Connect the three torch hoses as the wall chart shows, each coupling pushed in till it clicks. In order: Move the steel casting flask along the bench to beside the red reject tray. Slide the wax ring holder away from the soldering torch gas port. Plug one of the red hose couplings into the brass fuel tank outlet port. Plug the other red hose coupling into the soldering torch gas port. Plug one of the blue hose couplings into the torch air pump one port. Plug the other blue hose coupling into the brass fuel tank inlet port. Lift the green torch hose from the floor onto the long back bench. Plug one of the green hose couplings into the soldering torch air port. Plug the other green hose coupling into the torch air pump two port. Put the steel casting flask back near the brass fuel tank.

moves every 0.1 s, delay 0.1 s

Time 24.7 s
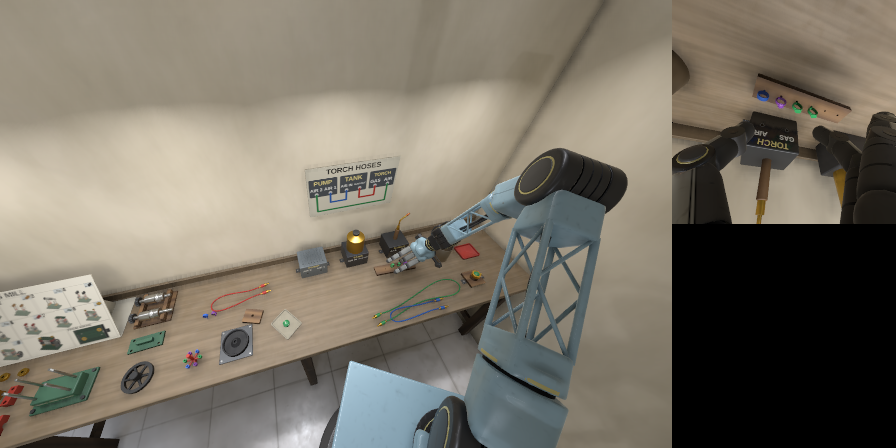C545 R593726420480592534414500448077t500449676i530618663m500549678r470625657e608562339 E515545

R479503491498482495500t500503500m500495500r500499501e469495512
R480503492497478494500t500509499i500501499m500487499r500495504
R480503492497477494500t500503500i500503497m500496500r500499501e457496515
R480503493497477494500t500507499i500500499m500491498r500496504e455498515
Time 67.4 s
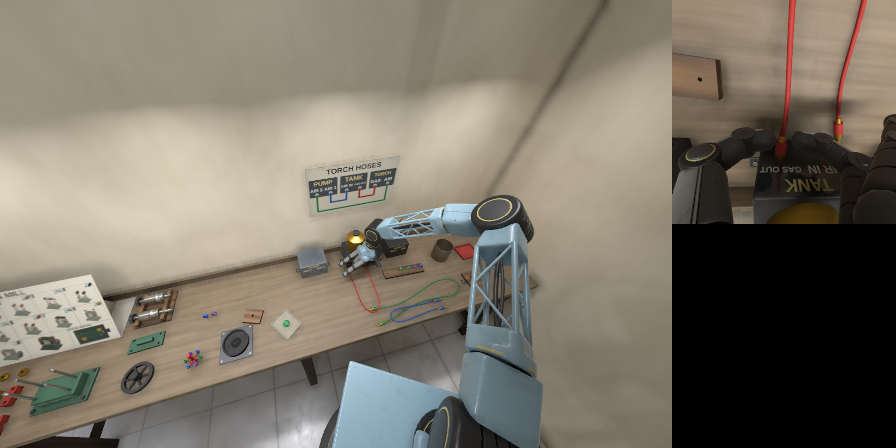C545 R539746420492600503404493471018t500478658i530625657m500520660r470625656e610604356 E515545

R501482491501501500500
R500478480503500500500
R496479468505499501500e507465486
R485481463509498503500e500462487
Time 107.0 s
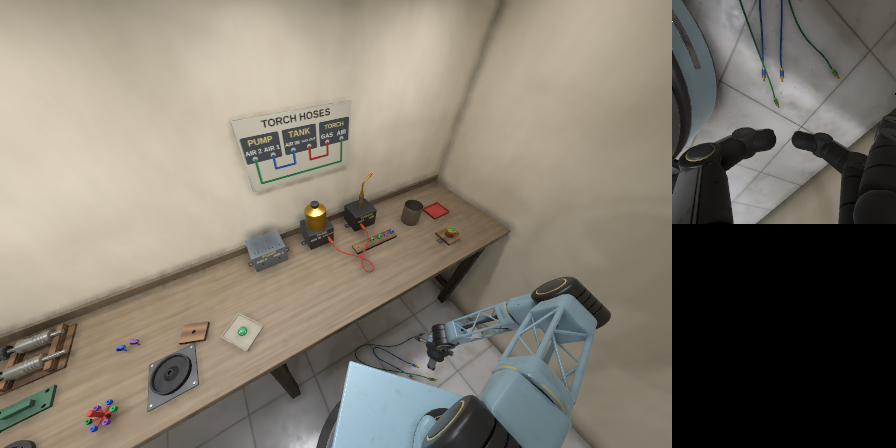C544 R624819334516599500549491587018t500478658i530623658m500520660r470624657e655645320 E515545

R483500511500495500500 B500500475
R483500511500495500500 B500500475
R482499511500495500500e491503510 B500500475
R481499510500495500500e491502510 B500500475
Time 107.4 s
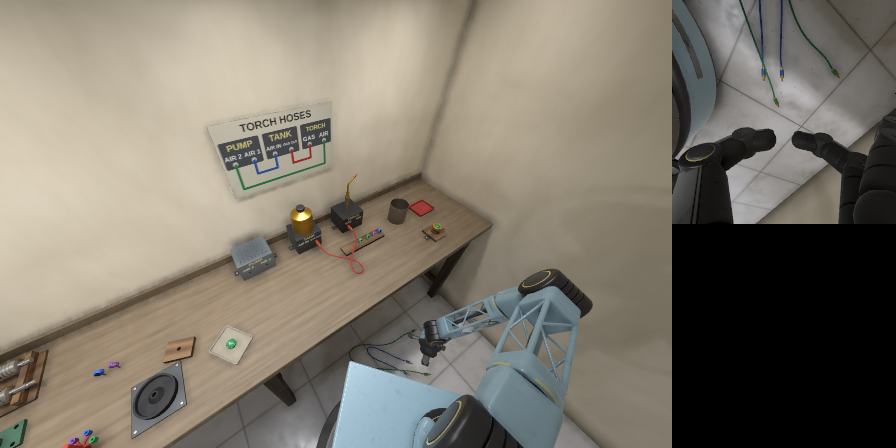C545 R617819339517599502542491590018t500478658i530623658m500520660r470624657e650645326 E515545

R481500509500495500500 B500500475
R480500510500495500500 B500500475
R480500510500495500500 B500500475
R480500510500495500500 B500500475
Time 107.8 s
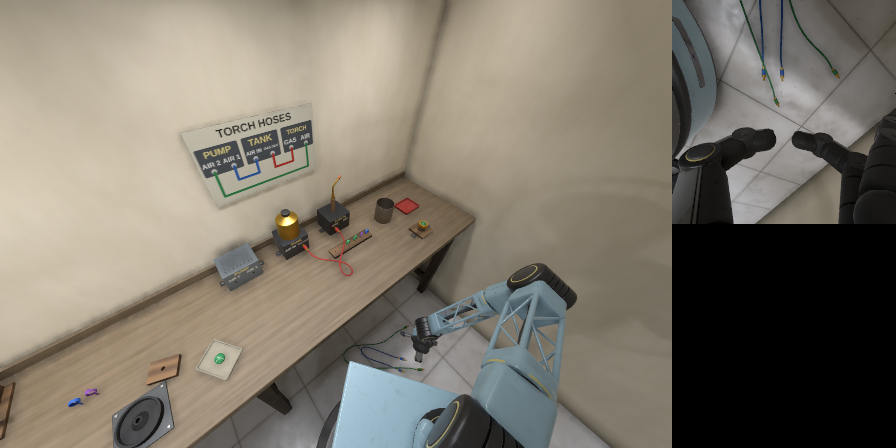C545 R609819343516599503536491593018t500478658i530623658m500520660r470624657e645646332 E515545

R480500509500495500500e489503510 B500500475
R480500508500495500500 B500500475
R480500507500495500500 B500500476
R479500508500495500500 B500500476
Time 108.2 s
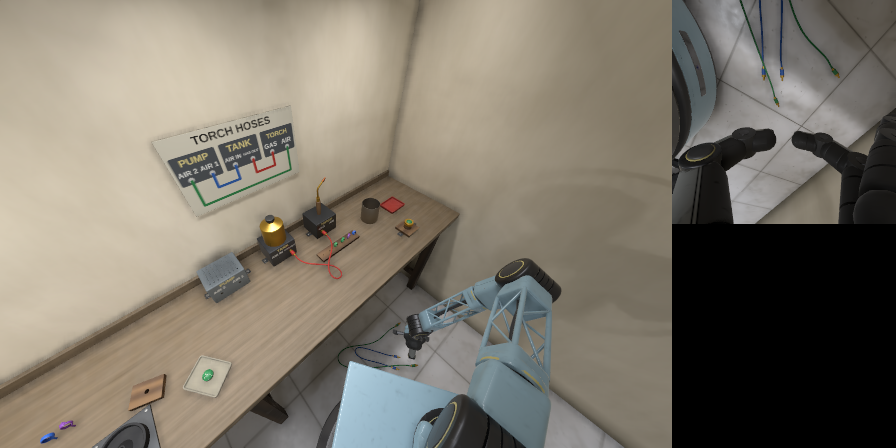C544 R600819347516599504529491595018t500478658i530623658m500520660r470624657e639648337 E515545

R480500507500496500500 B500500477
R481500507500496501500e490502508 B500500477
R480500506500495501500 B500500478
R481499506501495500500 B500500478
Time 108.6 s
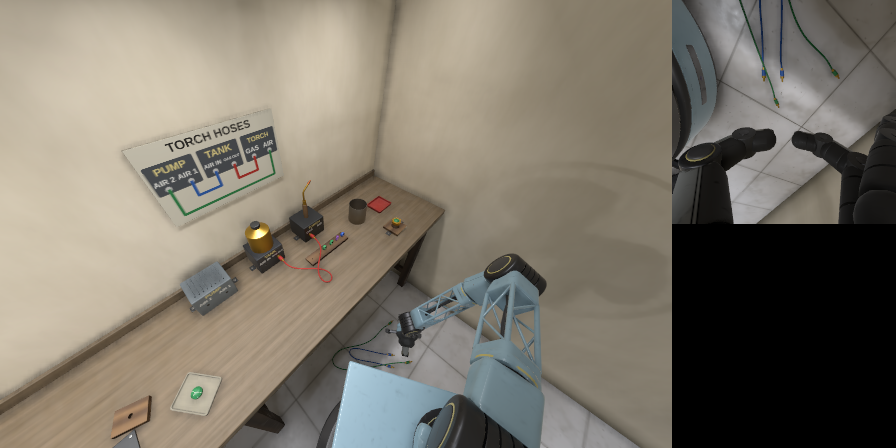C545 R592819351515599505522492597018t500478658i530623658m500520660r470624657e633648342 E515545

R481499505501496500500 B500500479
R482500505500496500500 B500500480
R482500504500496500500e487502509 B500500481
R483500504500496500500e489503507 B500500482
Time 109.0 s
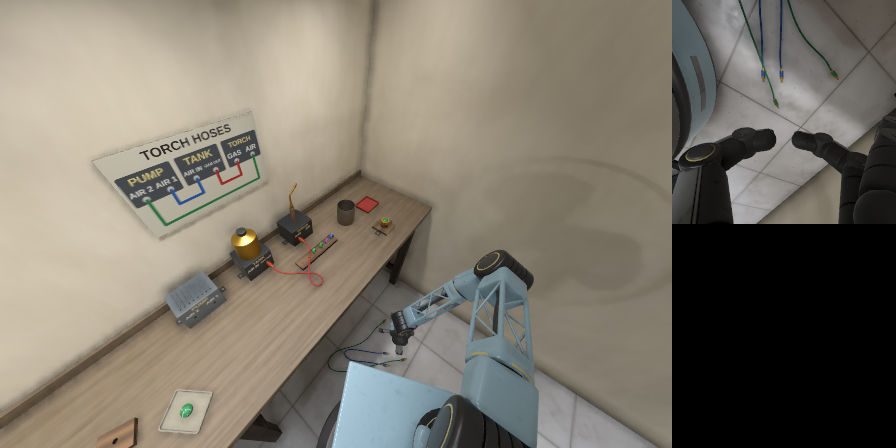C545 R583819353515599506515491598018t500478658i530623658m500520660r470624657e628649346 E515545

R484500503500496500500e490503506 B500500483
R484500503500496500500e489502507 B500500484
R485500503500496500500e488503507 B500500485
R486500502500497500500e490502506 B500500486
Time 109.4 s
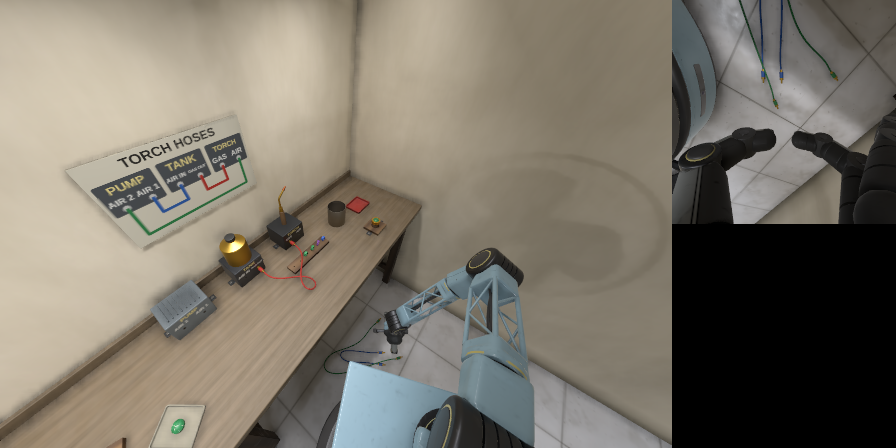C545 R576819355515599507510491599018t500478658i530623658m500520660r470624657e623650349 E515545

R487500502500497500500e491502505 B500500487
R487500501500497500500 B500500488
R489500501500497500500 B500500489
R490500501500498500500 B500500490
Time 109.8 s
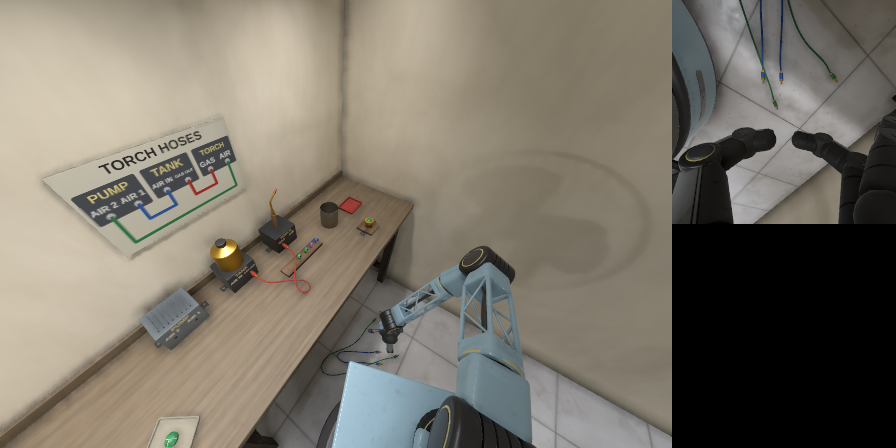C545 R571819355514599508505491599018t500478658i530623658m500520660r470624657e619651352 E515545

R491500502500498500500 B500500492
R491499501500498500500 B500500493
R492499501500498500500 B500500494
R494500501 B500500495
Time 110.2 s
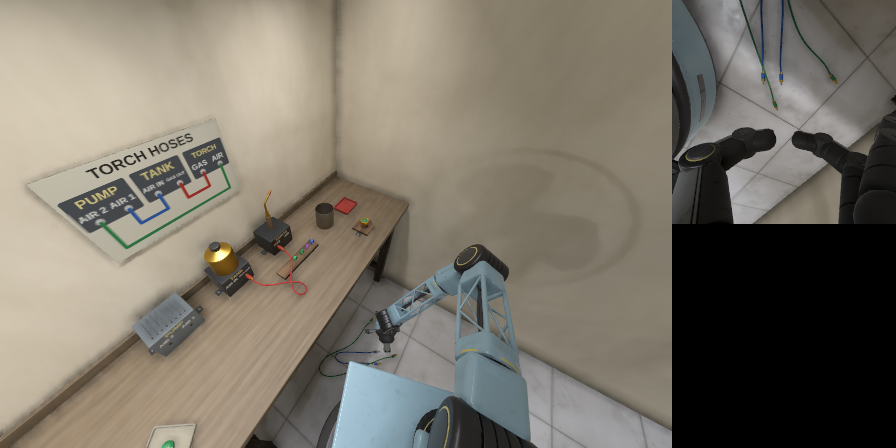C545 R567819356514599508502491600018t500478658i530623658m500520660r470624657e615651353 E515545

R495500501500499500500
R495500500 B500500499
R496500500500499500500
R498500500
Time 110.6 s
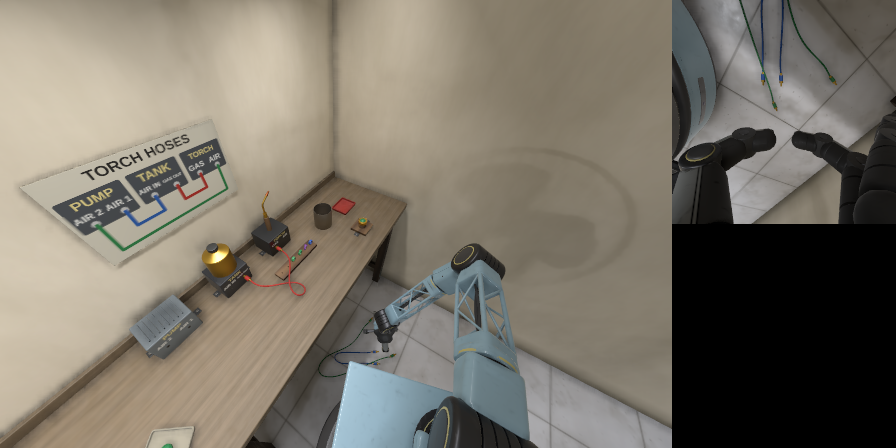C545 R565819356514599509501491600018t500478658i530623658m500520660r470624657e614652354 E515545

R499500500
R499500500
hold
hold
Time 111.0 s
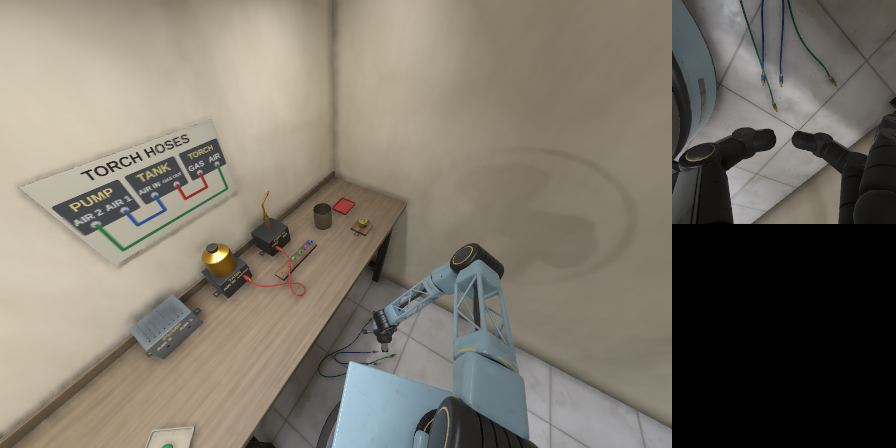C545 R564819356514599509500491600018t500478658i530623658m500520660r470624657e613652355 E515545

hold
R500501500
R500505500e500505500
R500510500e500510500
R500516500e500516500
R500520500e500520500
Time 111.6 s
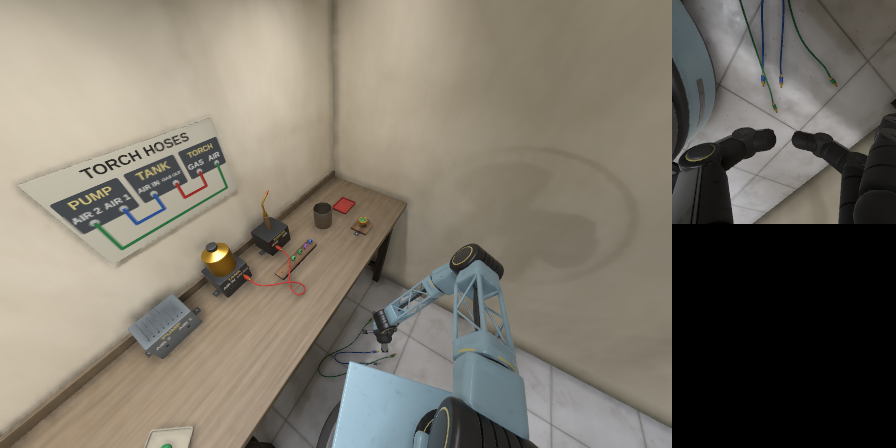C544 R564820356514599509500491600018t500478658i530623658m500520660r470624657e613652355 E515545

R500525500e499525500
R500526500e499525500
R500523500e499523500
R500520500e500521500
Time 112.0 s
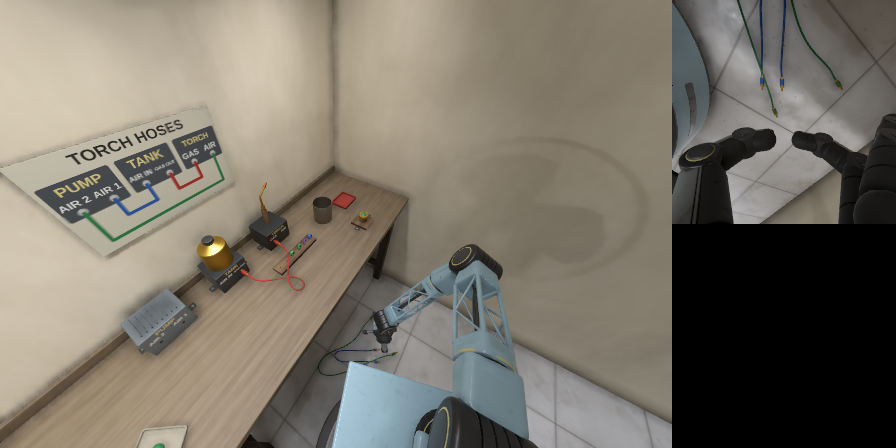C545 R564821356514599508500491600018t500478658i530623658m500520660r470624657e612653355 E515545

R500520500e501521500
R500523500e500523500
R501523500e500523500
R500522500e500522500
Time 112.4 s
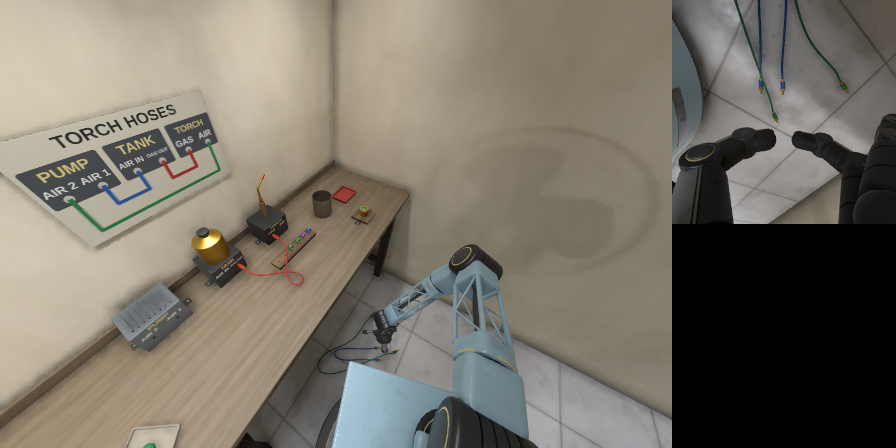C545 R564821356514599509500491600018t500478658i530623658m500520660r470624657e612653355 E515545

R500521500e500521500
R500521500e500521500
R500521500e501521500
R500521500e501521500
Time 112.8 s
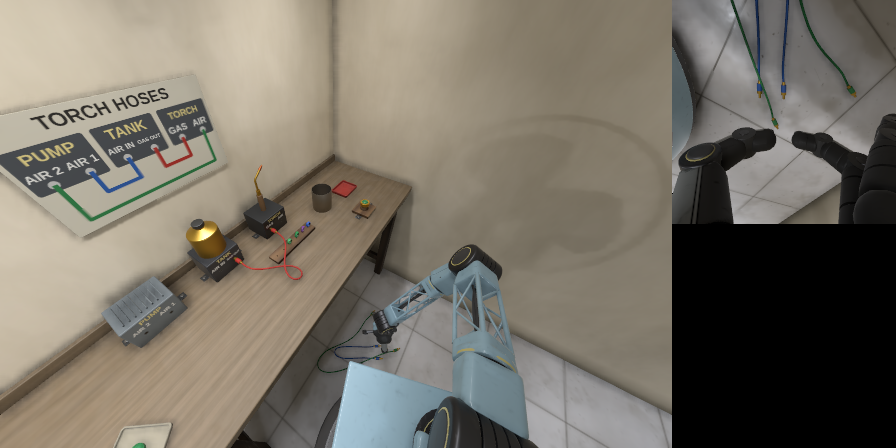C545 R564821356514599509500491600018t500478658i530623658m500520660r470624657e612653355 E515545

R500521500e500522500
R500521500e500521500
R500521500e500521500
R500519500e501519500
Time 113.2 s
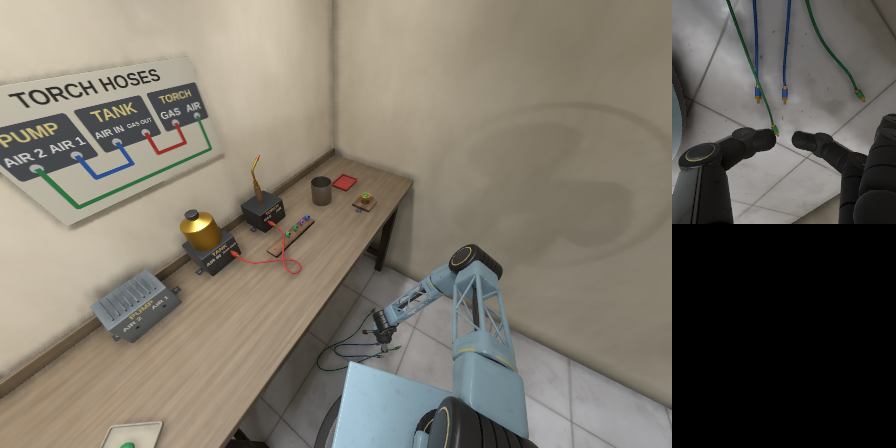C545 R564821356514599509500491600018t500478658i530623658m500520660r470624657e612653355 E515545

R500515500e502516500
R500509500e502510500
hold
hold
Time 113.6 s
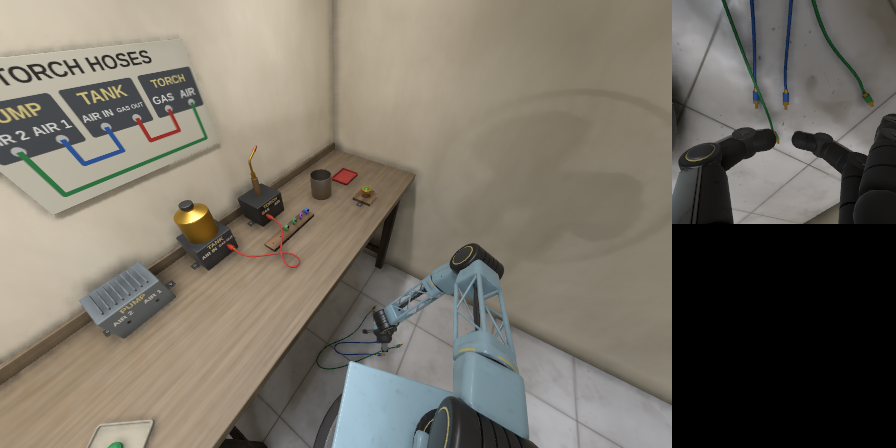C545 R564819356514599509500491600018t500478658i530623658m500520660r470624657e613652355 E515545

hold
R500501500
hold
R500503500
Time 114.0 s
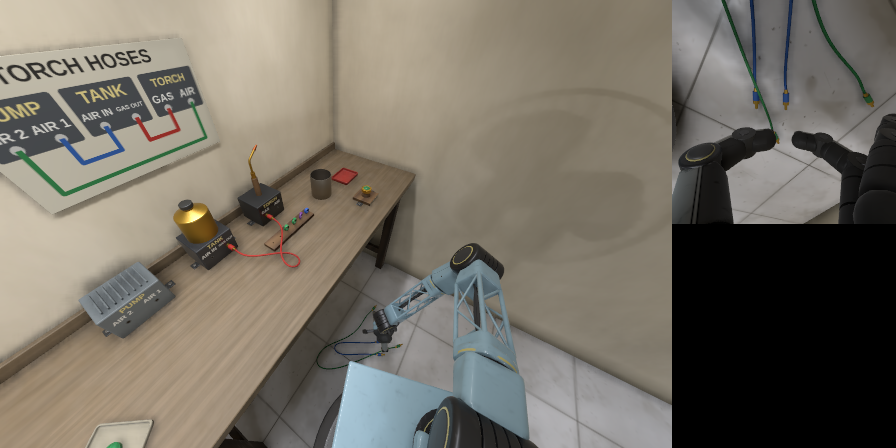C545 R564819356514599509500491600018t500478658i530623658m500520660r470624657e613652355 E515545

R498511501
R496521502500499499500
R495529503500498498500e486526500
R495533502500498498500
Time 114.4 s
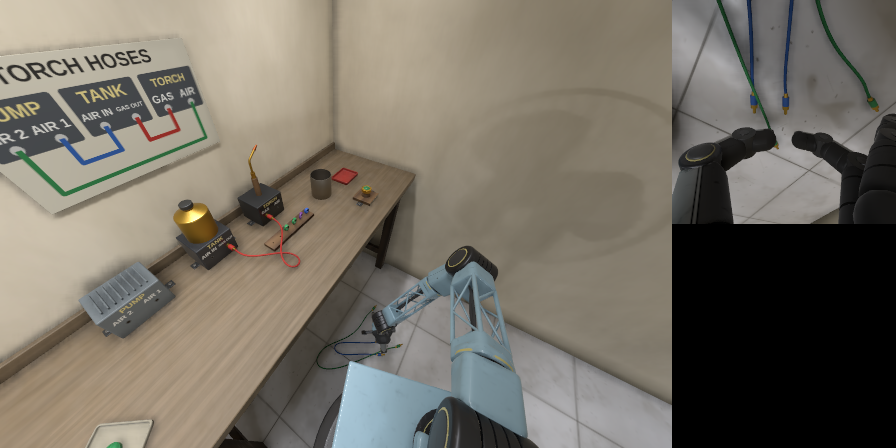C545 R563825357515599509499492600018t500478658i530623658m500520660r470624657e610655355 E515545

R496531502501498499500
R496525502501498499500
R497519502
R498513502
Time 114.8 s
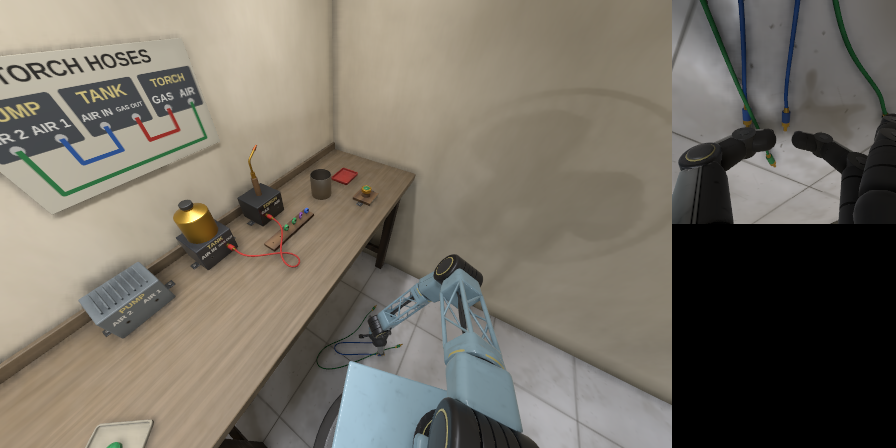C545 R561838358517598509496491600018t500478658i530623658m500520660r470624657e604667355 E515545

R499506501
hold
hold
R495507502e497508498
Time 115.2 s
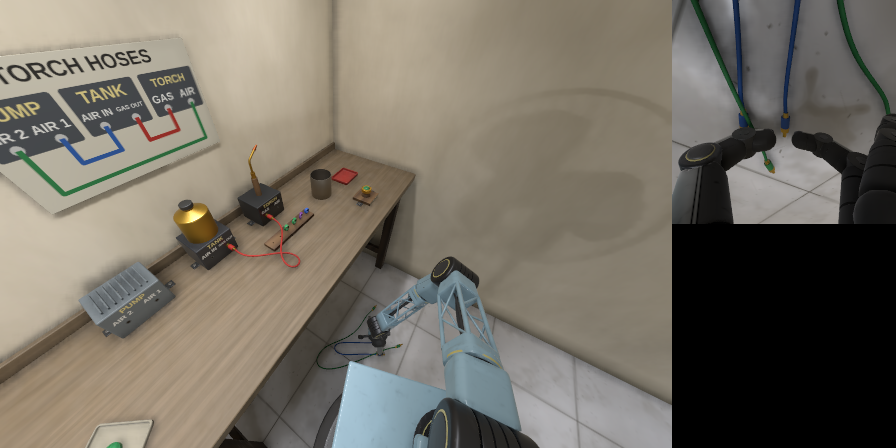C545 R561840358517598509496491600018t500478658i530623658m500520660r470624657e602669354 E515545

R491514504e491514498
R491517503e487516499
R493516504500500499500e488515498
R495516502e491515497
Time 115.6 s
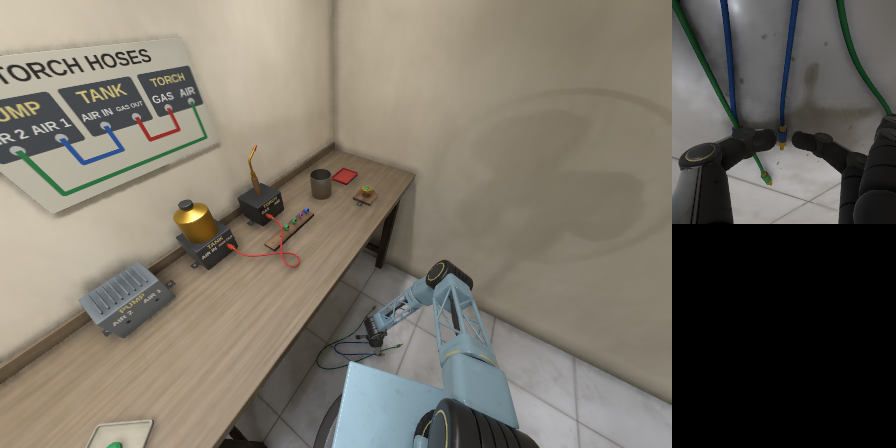C545 R558846360517598509496491600018t500478658i530623658m500520660r470624657e599674354 E515545

R496514501e493512497
R498510500
R500507501
R500504501
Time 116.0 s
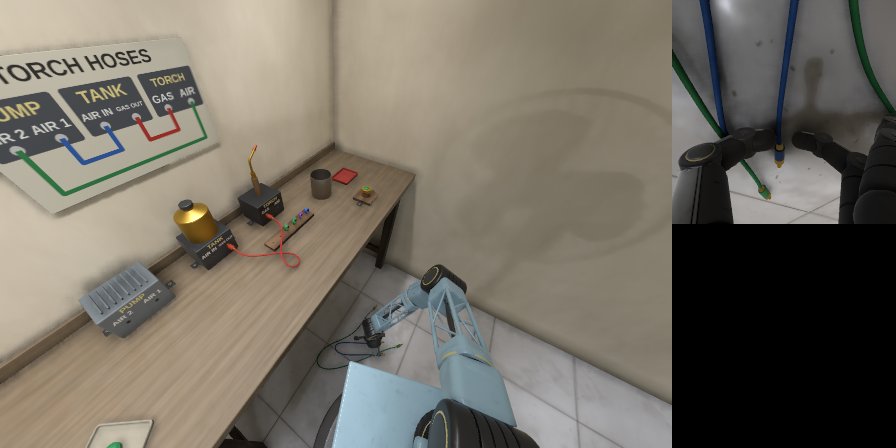C545 R556851360518598509496491600018t500478658i530623658m500520660r470624657e595679353 E515545

hold
Rt500504501m500496500
Rt500505501m500495500
Rm500495500
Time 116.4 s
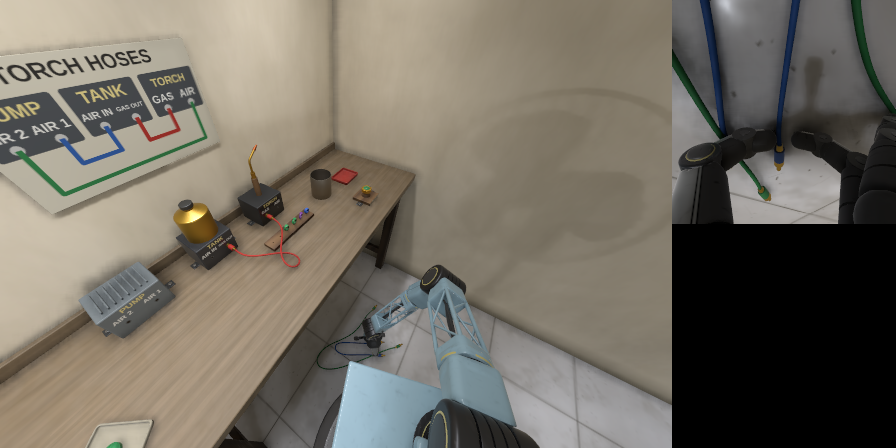C544 R556851360517598509496492600015t500479657i530623658m500518660r470624657e595680353 E515545

Rt500504501m500495500
Rt500503501m500495500
Rt500503501m500495500
R501502502t500504501m500495500
